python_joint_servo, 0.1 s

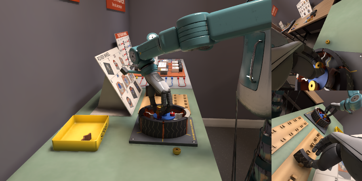R joints 51 46 -34 64 92 -91 -87, 494 -357 93, 0 0 -100, 1 100 0, 24, tips 15 27 125, 24 66 125, 7 66 125. L joints 83 -2 -102 52 98 -108 -163, 450 78 78, 0 0 -100, 78 -62 0, 17, tips 16 -31 124, 24 -62 126, 7 -63 125. Torso joints 341. Base. Camera 421 888 387, 13 -95 -27, -99 -13 -2
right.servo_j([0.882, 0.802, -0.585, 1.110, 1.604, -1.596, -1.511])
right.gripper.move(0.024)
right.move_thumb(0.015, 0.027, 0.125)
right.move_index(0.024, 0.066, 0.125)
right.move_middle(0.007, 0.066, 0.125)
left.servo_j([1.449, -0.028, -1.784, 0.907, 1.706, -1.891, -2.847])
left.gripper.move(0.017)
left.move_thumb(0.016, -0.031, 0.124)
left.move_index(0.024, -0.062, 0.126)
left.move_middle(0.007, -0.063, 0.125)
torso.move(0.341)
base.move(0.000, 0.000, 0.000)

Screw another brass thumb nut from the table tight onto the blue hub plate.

right.move_thumb(0.015, 0.028, 0.125)
right.move_index(0.023, 0.067, 0.125)
left.servo_j([1.445, -0.026, -1.774, 0.898, 1.715, -1.890, -2.823])
left.gripper.move(0.018)
left.move_thumb(0.016, -0.030, 0.124)
left.move_index(0.024, -0.063, 0.126)
left.move_middle(0.007, -0.064, 0.125)
